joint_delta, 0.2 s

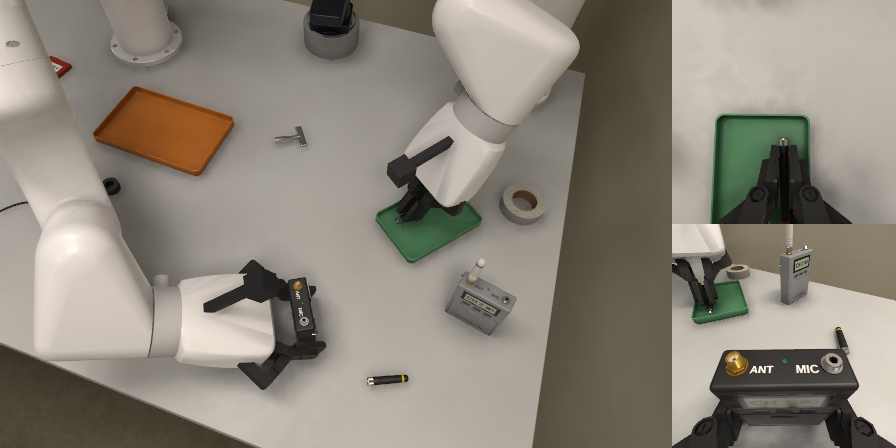R joints 7 53 15 90 65 64 -137, 552 45 31, -29 87 -41, 95 32 0, 65. L joints 52 -1 -19 159 101 10 -115, 361 173 34, 24 -36 -90, -76 -65 5, 9. Camera 764 108 617, -52 -6 -85, -14 99 2

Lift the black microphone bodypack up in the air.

R500500500500500500500490 L500500500500500500500491
